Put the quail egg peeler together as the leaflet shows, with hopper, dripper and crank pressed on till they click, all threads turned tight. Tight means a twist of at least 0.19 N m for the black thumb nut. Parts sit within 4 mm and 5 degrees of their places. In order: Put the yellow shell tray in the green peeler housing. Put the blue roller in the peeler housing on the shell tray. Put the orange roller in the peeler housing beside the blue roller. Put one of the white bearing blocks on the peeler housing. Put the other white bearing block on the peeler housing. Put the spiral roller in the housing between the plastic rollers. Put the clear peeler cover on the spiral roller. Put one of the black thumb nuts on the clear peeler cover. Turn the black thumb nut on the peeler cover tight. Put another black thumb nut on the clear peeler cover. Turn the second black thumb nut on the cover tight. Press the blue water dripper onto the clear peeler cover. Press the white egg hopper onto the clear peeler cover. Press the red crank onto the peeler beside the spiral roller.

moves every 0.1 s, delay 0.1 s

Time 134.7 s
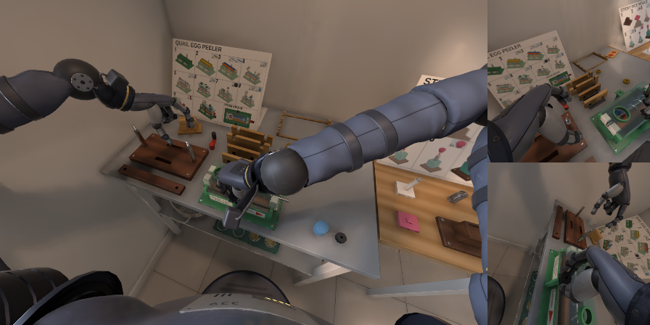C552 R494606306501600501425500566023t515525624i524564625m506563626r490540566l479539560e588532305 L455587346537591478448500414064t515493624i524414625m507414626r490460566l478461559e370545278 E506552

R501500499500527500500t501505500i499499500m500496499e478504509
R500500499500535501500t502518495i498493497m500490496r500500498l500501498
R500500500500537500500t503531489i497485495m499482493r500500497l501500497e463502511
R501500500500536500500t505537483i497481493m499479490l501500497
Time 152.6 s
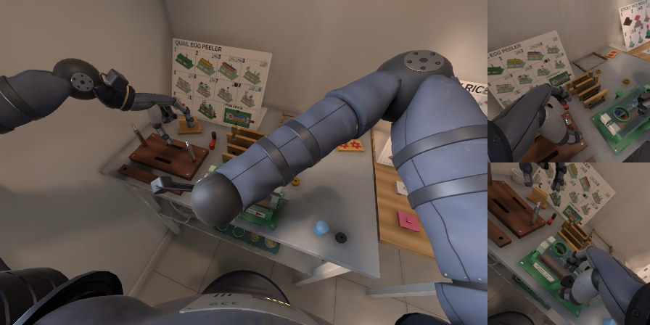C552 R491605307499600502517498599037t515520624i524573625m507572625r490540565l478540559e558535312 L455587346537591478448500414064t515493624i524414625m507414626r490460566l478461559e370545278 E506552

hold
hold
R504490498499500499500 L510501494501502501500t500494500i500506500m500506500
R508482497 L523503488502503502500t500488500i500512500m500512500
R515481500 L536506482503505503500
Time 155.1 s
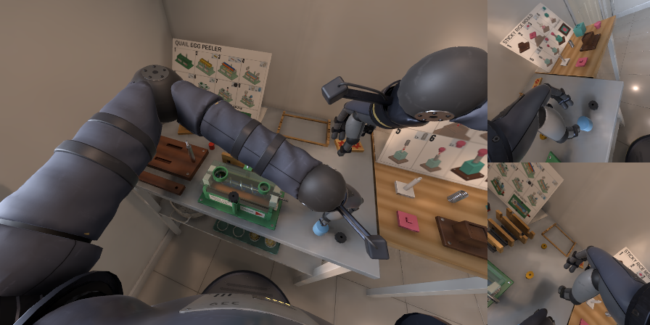C552 R555575323501600499519501598036t515521624i524573625m507572625r490540566l479539559e626531270 L558610292502600497411500455040t515481624i524426625m507425625r490460566l479461560e463545324 E506552

L526508486503504501500e526529490
L514504492e514520493
R499500500 L505502497e504513497
Le501505499
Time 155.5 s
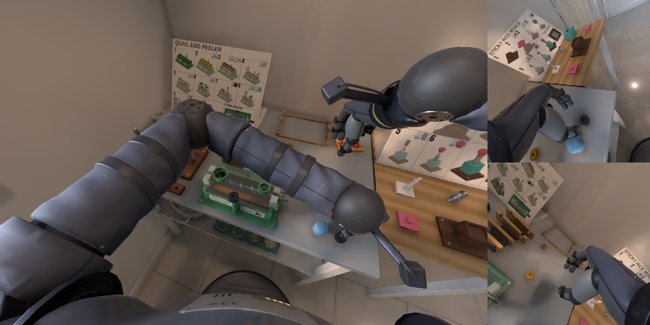C552 R555575323501600499519501598036t515521624i524573625m507572625r490540566l479539559e626531270 L568613286500600500409500459040t515481624i524426625m507425625r490460566l479461560e476558319 E506552

L500500500
hold
hold
L499514500500501500500e497521498
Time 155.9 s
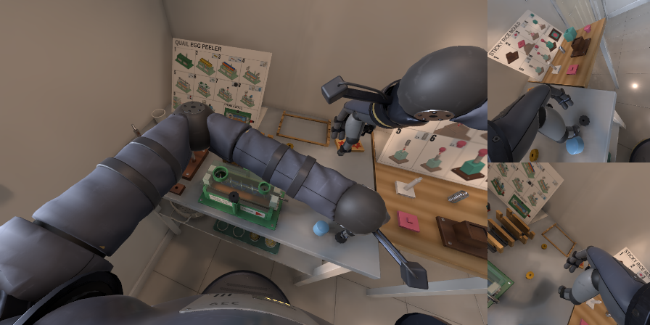C552 R555575323501600499519501598036t515521624i524573625m507572625r490540566l479539559e626530270 L568613286500600500409500459040t515481624i524426625m507425625r490460566l479461560e476559319 E506552

L499528500e495542494
L499533500e494549490
L499530500e493546488
L499525500501500500500e493539488
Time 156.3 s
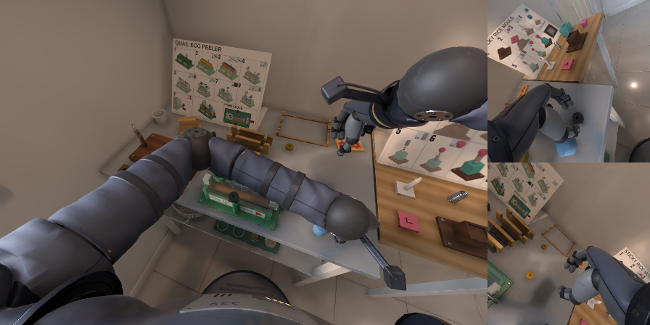C552 R555575323501600499519501598036t515521624i524573625m507572625r490540566l479539559e626531270 L568624286500600500408500460040t515481624i524426625m507425625r490460566l479461560e475573317 E506552

L499518500t500495500i500505500m500505500e495530489
L500509500e497520491
Lt500495500i500505500m500505500e499512494
Lt500496500i500506500m500505500e499509495
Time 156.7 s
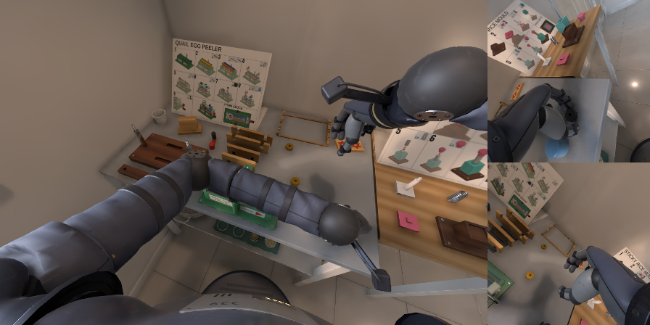C552 R555575323501600499519501598036t515521624i524573625m507572625r490540566l479539559e626531270 L568630286500600500408500460034t515478624i524430626m507429625r490460566l479461560e472587312 E506552

L500500500t500496500i500505500m500505500
Lt500496500i500506500m500506500e500505497
Lt500496500i500506500m500506500
Lt499498500i500506500m500506500
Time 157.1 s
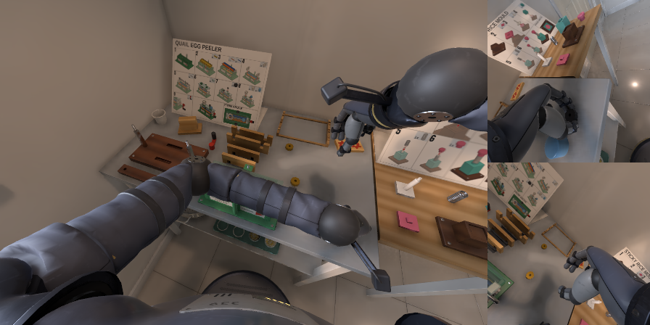C552 R555575323501600499519501598036t515521624i524573625m507572625r490540566l479539559e626531270 L568631286500600500408500460023t516474624i524436626m506435626r490460566l479461560e472590311 E506552

Lt500497499i500502499m500502499
Lt500490497i499503498m500503498r500500498l500500498
Lt501484496i499504498m499504497r500500497
L500498500t501484496i499506498m499506497l501500497
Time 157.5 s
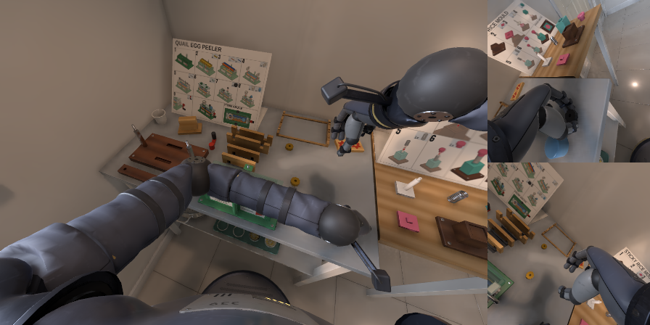C552 R555575323501600499519501598036t515521624i524573625m507572625r490540566l479539559e626531270 L568631286500600500408500460020t515473624i524438625m507437625r490460565l479461559e472590311 E506552

L500488500i499507498m499507497r500500497l501499497
L499478500500499500500r500500497
L498473501r500500497l500500498
L495474503r500500497l500500498
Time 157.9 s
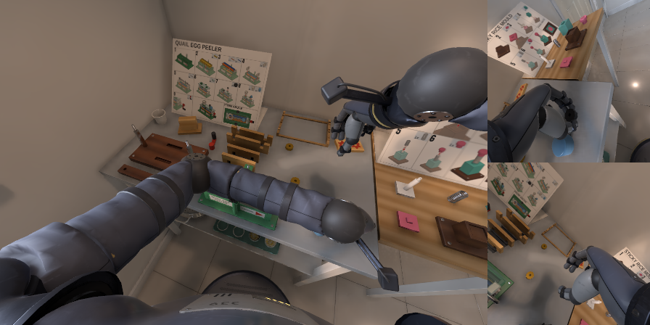C552 R555575323501600499519501598036t515521624i524573625m507572625r490540566l479539559e626531270 L568625286500600500409500459019t515471624i524438625m506437625r490460562l479460555e472588311 E506552

L488478509500498500500
L479482515500496500500i499508498r500499497l500499498e483483514
L470483521500493500500e473476519
L463483526500491500500e466480517
